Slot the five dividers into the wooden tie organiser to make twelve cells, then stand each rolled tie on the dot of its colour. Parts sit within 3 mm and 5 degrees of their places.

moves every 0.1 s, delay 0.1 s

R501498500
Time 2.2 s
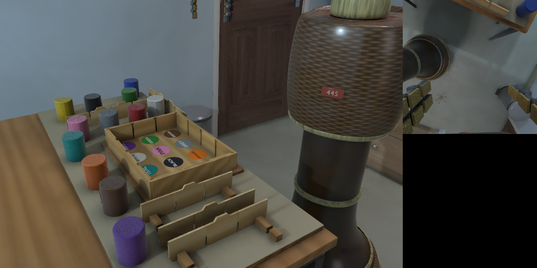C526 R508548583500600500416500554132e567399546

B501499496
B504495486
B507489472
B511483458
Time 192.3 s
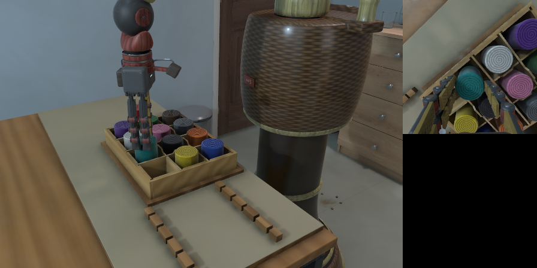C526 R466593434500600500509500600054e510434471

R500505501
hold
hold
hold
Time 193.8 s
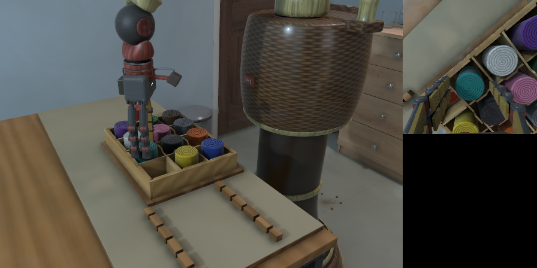C526 R466597434500600500509500600075e509437470

R500486502
R499479506
R498478512
R495484525
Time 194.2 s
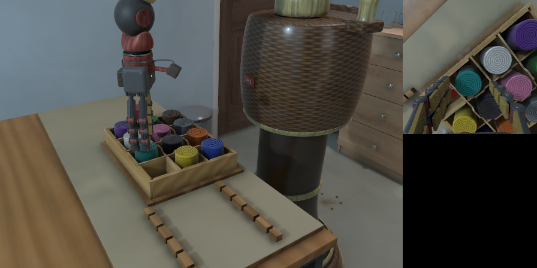C526 R466591436499600500509500600075e510434472

R491493538
R489498549
R487498553
R488499555
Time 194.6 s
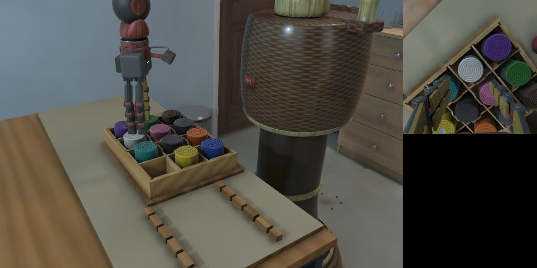C526 R462588452500600499509501600075e508429481

R488498554
R489499554
R488498555
R488499555
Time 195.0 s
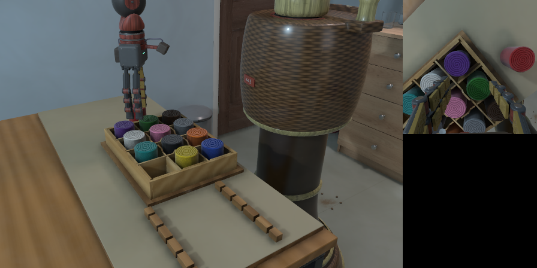C526 R456588474500600499509501600075e503427494

R488499554
R489501549
R490502542
R494505528
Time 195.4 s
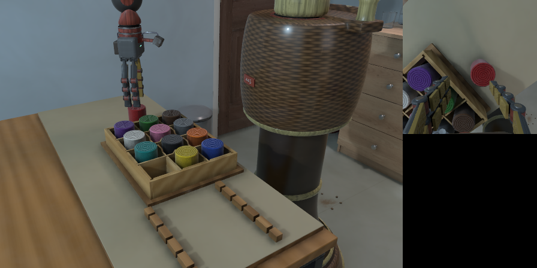C526 R450589495500600499509501600075e499427507

R497507514
R500505504
hold
hold
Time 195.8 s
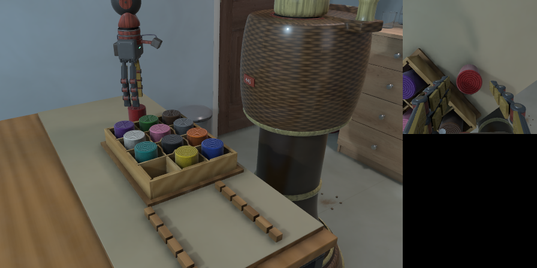C526 R449591501500600500509500600075e497429511

hold
hold
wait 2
R501498499
hold
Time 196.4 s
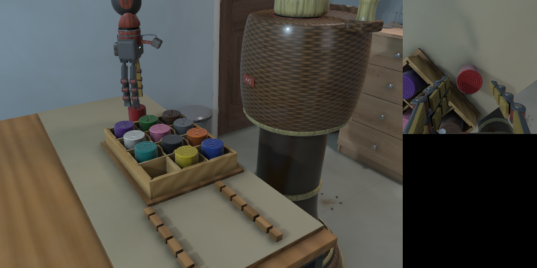C526 R449591501500600500509500600075e497429511

hold
hold
R501501501
R501505501
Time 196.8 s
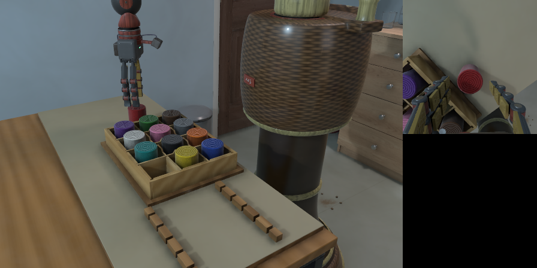C526 R449591501500600500509500600075e497429511

R501510501
R500513500
R500511500
R501507500
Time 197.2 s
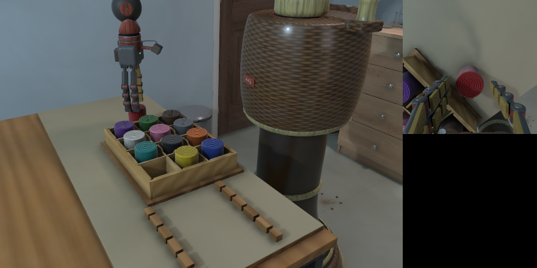C526 R449596501500600500509500600075e495432511

hold
hold
R501498500
hold
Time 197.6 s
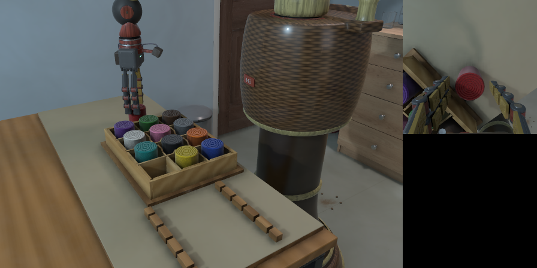C526 R449598501500600500509500600075e494434510

R501499500500500500477
hold
hold
hold
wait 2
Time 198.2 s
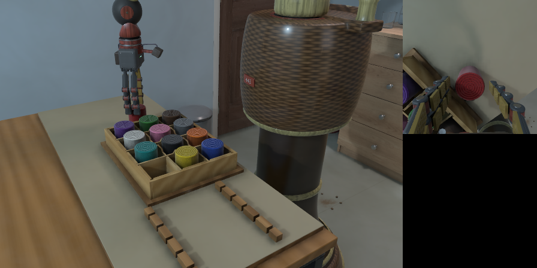C526 R449598501500600500509500600071e494434510

hold
hold
R500497500500500500495
R500493501
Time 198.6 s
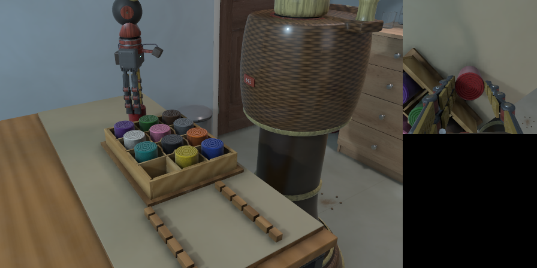C526 R449598501500600500509500600055e494434510

R501486500
R502473499
R503462495
R505456486
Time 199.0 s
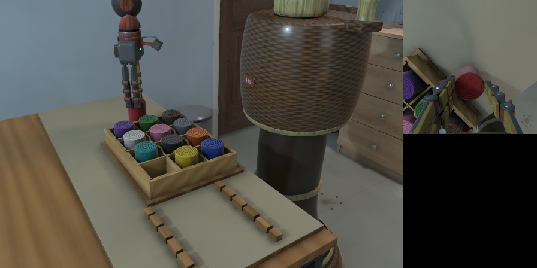C526 R449590500499600500509500600054e497430511

R509457475
R512464462
R514473454
R516484450
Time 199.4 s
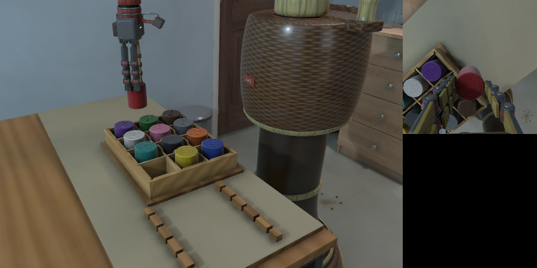C526 R453574489499600500509500600054e507417507

R517490448
R517496448
R517499448
R518500448
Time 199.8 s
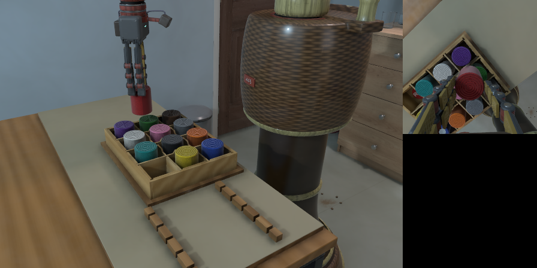C526 R460571467500600501509499600054e513415496

R517500448
R517500448
R517501448
R517502448
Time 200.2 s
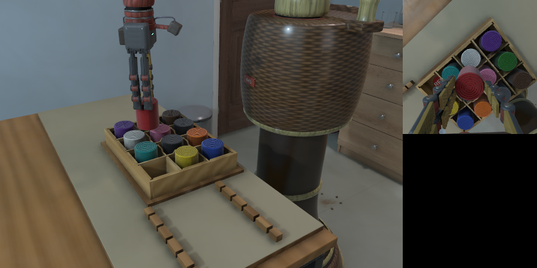C526 R467572445500600501509499600054e517417484

R517503449
R515504454
R512506461
R508507475
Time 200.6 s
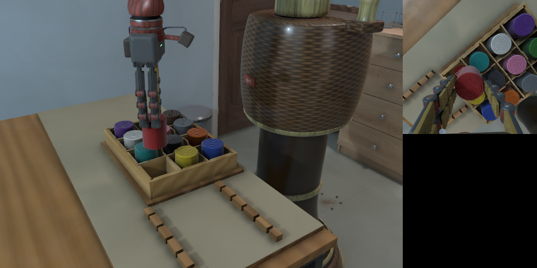C526 R474574424500600501509499600054e520421472

R505507487
R502504496
hold
Re502507502
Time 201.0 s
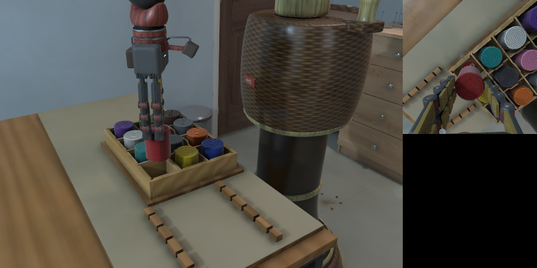C526 R476577418500600500509500600054e521424467

hold
hold
R501503501
R501508501
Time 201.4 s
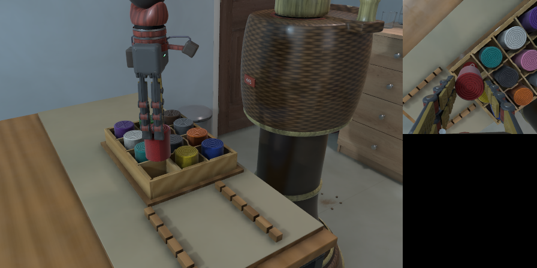C526 R476577418500600500509500600054e521425468

R502517502
R501523502
R501529502
R500529501
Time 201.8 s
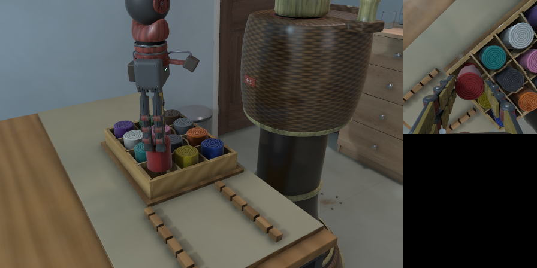C526 R476585419500600500509500600054e519430465

R501524502
R501516501
R501509501
R501505501
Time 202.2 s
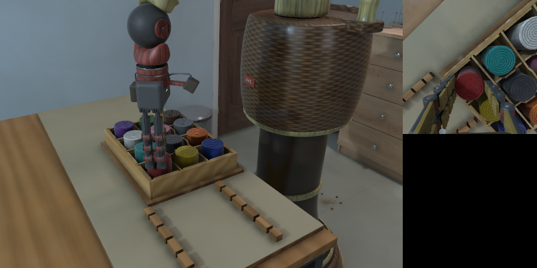C526 R477595419500600500509500600054e516437462

R500501501
hold
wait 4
R501498502
hold
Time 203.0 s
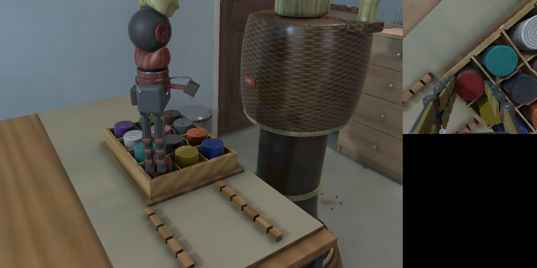C526 R476596419500600500509500600054e516439462

hold
hold
R500498502500500501520
hold
hold
